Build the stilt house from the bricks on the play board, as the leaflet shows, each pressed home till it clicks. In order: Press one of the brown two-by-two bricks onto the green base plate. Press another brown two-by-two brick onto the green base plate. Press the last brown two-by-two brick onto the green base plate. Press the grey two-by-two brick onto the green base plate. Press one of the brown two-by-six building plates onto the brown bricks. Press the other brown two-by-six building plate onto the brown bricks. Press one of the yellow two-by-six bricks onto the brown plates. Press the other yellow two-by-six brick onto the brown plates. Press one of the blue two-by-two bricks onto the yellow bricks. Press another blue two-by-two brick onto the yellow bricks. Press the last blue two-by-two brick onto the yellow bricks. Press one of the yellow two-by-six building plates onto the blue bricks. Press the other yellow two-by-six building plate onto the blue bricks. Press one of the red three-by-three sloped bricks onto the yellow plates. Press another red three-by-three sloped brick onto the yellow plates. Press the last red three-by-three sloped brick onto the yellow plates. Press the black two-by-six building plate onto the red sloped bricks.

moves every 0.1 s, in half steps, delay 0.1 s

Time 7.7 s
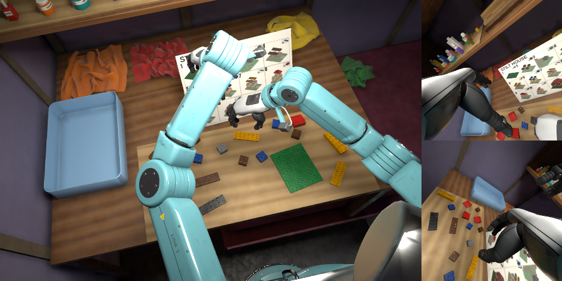C563 R515698365500600500404500529047t515516624i524578625m507577625e594672322 L490662376500600500557500418096t515512623i521394624m504394625e469647302

R500540500e498546506 L500540502e501550510
R500538500498500500500e498546508 L500538502e499550510
R500542500e500550508 L500542500e499554510
R500544500e500552508 L500544500e499556510
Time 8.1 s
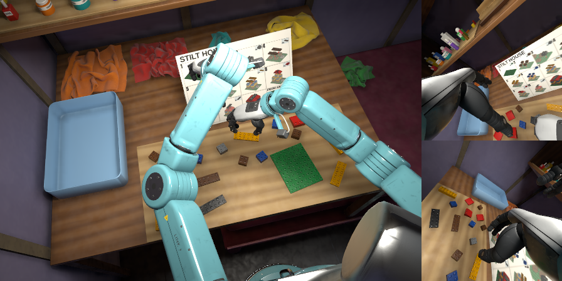C563 R515707364500600500404500529047t515516624i524578625m507577625e594682323 L490670377500600499557499418096t515512623i521394624m504394625e469657304

R500544502e500552508 L500544500e499556510
R500542502e500552508 L500542500e499554510
R500542500e500552508 L500544500e499556510
R500540500e501550510 L500540500e499552512
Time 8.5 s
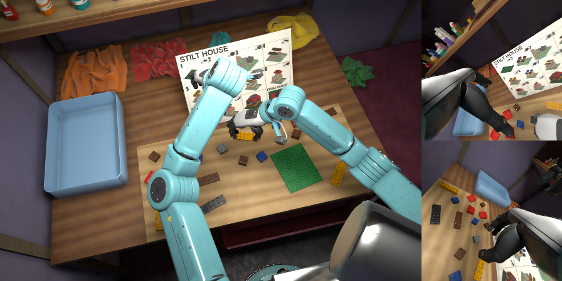C563 R515716365500600500404500529047t515516624i524578625m507577625e594694325 L490680377500600499557499418096t515512623i521394624m504394625e469669306

R500542500e501552510 L500542500e499552512
R500542500e499552510 L500544500e493548510
R500542498e498552508 L500542500e486540509
R500540500e499550510 L500538500e482532507
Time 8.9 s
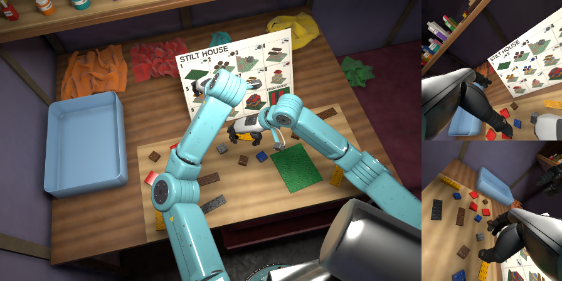C563 R515725365500600500404500529047t515516624i524578625m507577625e594705327 L490689377500600499557499418096t515512623i521394624m504394625e468681308

R500540500e501550510 L500538500e478528507
R500538500e499550512 L500538500e478528507
R500532498e499548512 L500532498e480526509
R500522498502500500500e497538512 L500522498e484520509
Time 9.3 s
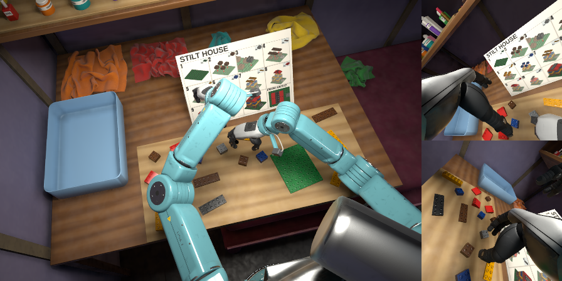C563 R515734365500600500404500529047t515516624i524578625m507577625e595716329 L490697377500600499557499418096t515512623i521394624m504394625e464687310

Re498522506 L500510498502500500500
L502500498
hold
L500502500
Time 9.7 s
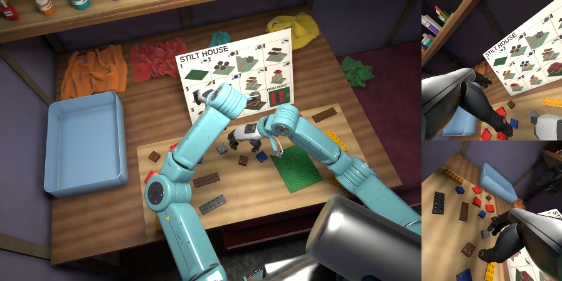C563 R515735364500600501404500529047t515516624i524578625m507577625e594721331 L490699376500600500557500418096t515512623i521394624m504394625e462690311

hold
hold
R500514498
R498530498
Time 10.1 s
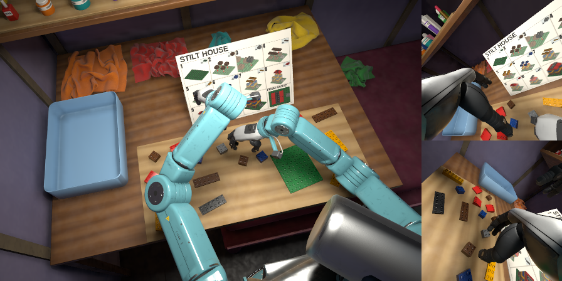C563 R515736364500600501404500529047t515516624i524578625m507577625e594721331 L490699376500600500557500418096t515512623i521394624m504394625e462690311

R498552500
R500568500498500500500
R500558498
R500538500
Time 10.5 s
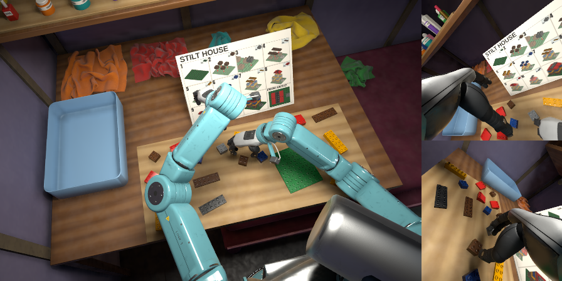C563 R514747364500600500404500529047t515516624i524578625m507577625e595726328 L490699376500600500557500418096t515512623i521394624m504394625e462690311

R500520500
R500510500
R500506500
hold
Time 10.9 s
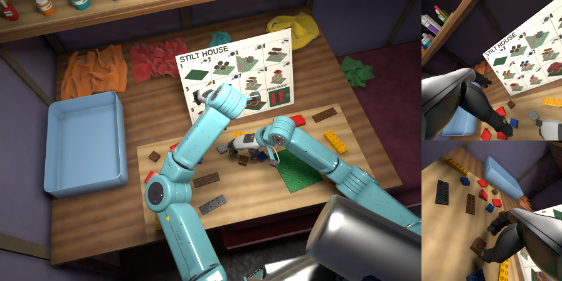C563 R514751364500600500404500529047t515516624i524578625m507577625e596728327 L490699376500600500557500418096t515512623i521394624m504394625e462690311

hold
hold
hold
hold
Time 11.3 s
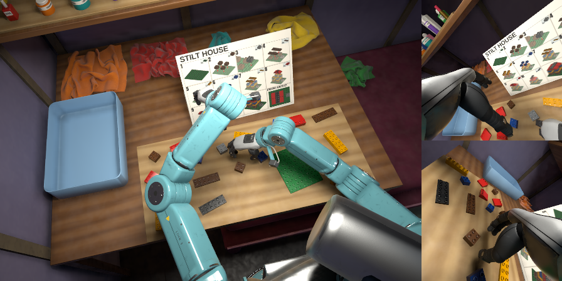C563 R514751364500600500404500529047t515516624i524578625m507577625e596728327 L490699376500600500557500418096t515512623i521394624m504394625e462690311

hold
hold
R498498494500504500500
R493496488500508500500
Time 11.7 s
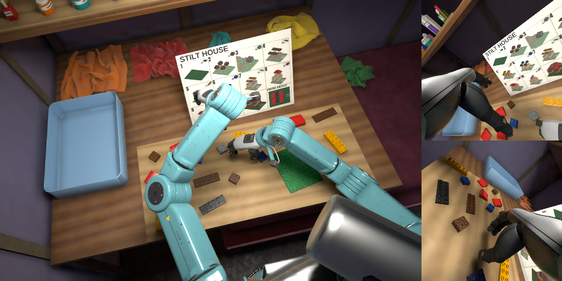C563 R514751364500600500405500530047t515516624i524578625m507577625e596728327 L490699376500600500557500418096t515512623i521394624m504394625e462690311

R487494479500514500500
R485492475500518500500e496504496
R487496479500514500500e502498504
R493502488500508500500e506496506
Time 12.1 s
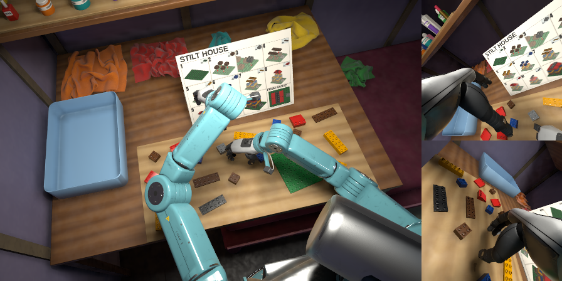C563 R512750360500600500408500539047t515516624i524578625m507577625e595729326 L490699376500600500557500418096t515512623i521394624m504394625e462690311

R498506496
R500506500
hold
R500504500
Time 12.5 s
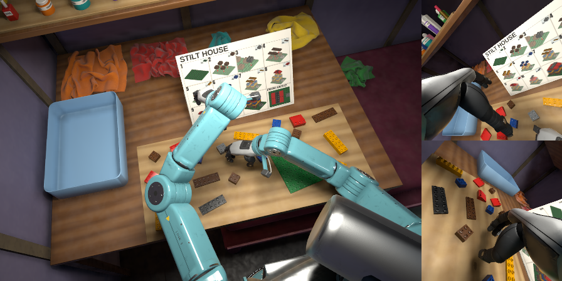C563 R511751359500600500409500542047t515516624i524578625m507577625e596729326 L490699376500600500557500418096t515512623i521394624m504394625e462690311

R500502500
hold
hold
R495498490500504500500
R487496477500508500500
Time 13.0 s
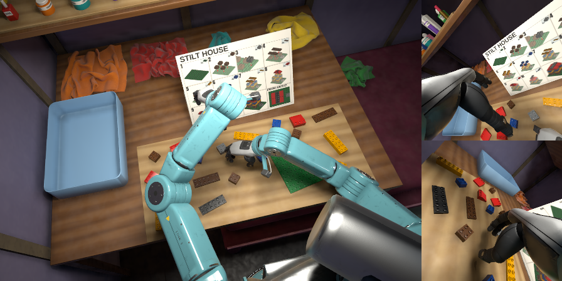C563 R511751359500600500409500541047t515516624i524578625m507577625e596729326 L490699376500600500557500418096t515512623i521394624m504394625e462690311

R477492455502514500500e490498499
R471490446502520500500e492488506
R477496457500516500500e492486506
R487504475498508500500e496492504
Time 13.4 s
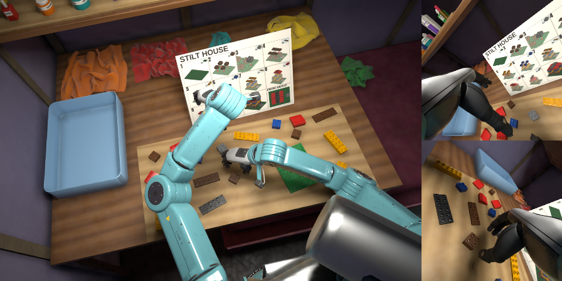C563 R507750351500600501414500550047t515516624i524578625m507577625e594728326 L490699376500600500557500418096t515512623i521394624m504394625e462690311

R493506488e502494506
R498506496e506492508
R500504500500500500500e508490508
Re506490508
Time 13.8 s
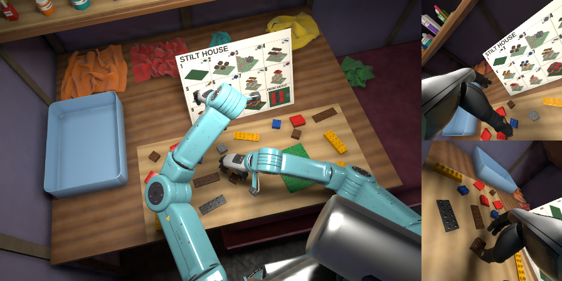C563 R505751347500600500416500554047t515516624i524578625m507577625e594727327 L490699376500600500557500418096t515512623i521394624m504394625e462690311

hold
hold
hold
hold
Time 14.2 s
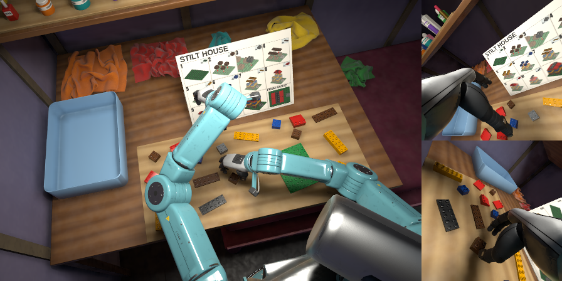C563 R505751347500600500416500554047t515516624i524578625m507577625e595725328 L490699376500600500557500418096t515512623i521394624m504394625e462690311

R500512500
R500526500
R500534500500498500500
R500536500
